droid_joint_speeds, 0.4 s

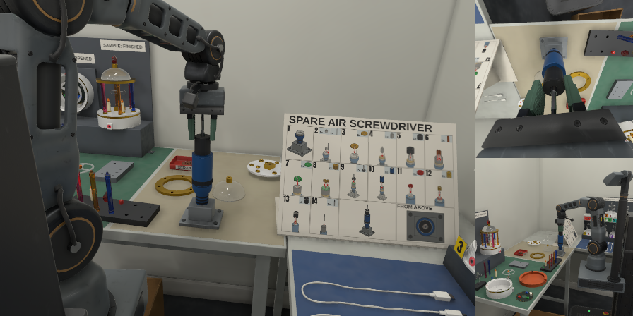R joints 33 1 107 0 73 -33, 372 -202 230, 0 0 -100, -1 100 0, 36. Torso joints 386. Base. Camera -341 -247 447, 93 -5 -36, -4 -100 5

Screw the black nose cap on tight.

[0.00, 0.00, 0.00, 0.00, 0.00, 1.94, 0.72, 0.000, 0.000, 0.000, 0.000]
